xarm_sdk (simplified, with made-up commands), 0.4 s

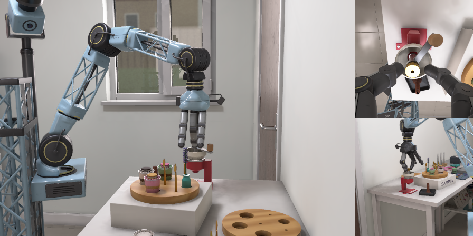R 562 -380 171, 1 1 -100, -39 -92 -1, 36, tips 0 -31 176, 30 125 157, 0 29 178, -30 124 157. Camera 222 -1555 417, 23 96 -14, 97 -23 -1
arm.set_servo_cartesian([562.4, -379.7, 171.2, -179.2, -0.2, -22.7])
arm.set_gripper_position(203)
arm.move_thumb(0.0, -30.5, 175.7)
arm.move_index(30.3, 124.8, 156.8)
arm.move_middle(0.0, 29.1, 177.6)
arm.move_ring(-30.3, 124.5, 157.2)

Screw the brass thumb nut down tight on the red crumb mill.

arm.set_servo_cartesian([562.6, -379.2, 170.4, -179.4, -0.8, 19.7])
arm.set_gripper_position(207)
arm.move_thumb(0.0, -30.7, 175.6)
arm.move_index(30.3, 125.0, 156.4)
arm.move_middle(0.0, 29.9, 177.6)
arm.move_ring(-30.3, 124.8, 157.0)
